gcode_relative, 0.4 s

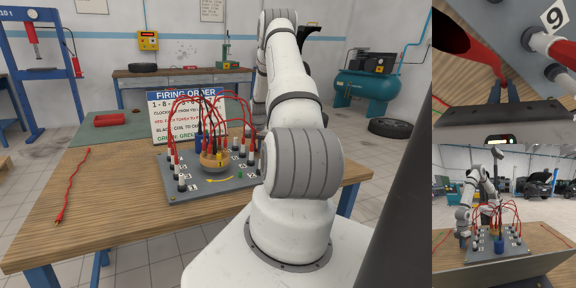R 403 -535 22, 7 -19 -98, 94 34 0, 13. Base. Camera -31 344 475, 56 -72 -40, -79 -61 0

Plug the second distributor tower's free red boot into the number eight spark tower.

G91 G1 X1.3 Y2.0 Z55.4 A2.7 B0.9 C-1.5 S0.0
